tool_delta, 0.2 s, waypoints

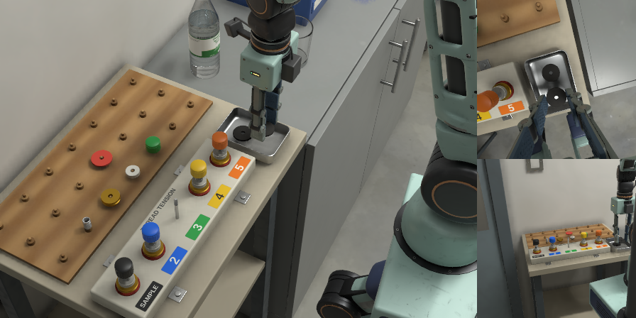R 55 901 869, -1 100 1, 49 0 87, 37. Camera 961, 1 76 65, 100 -1 0

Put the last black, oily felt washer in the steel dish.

R499499507500500499493
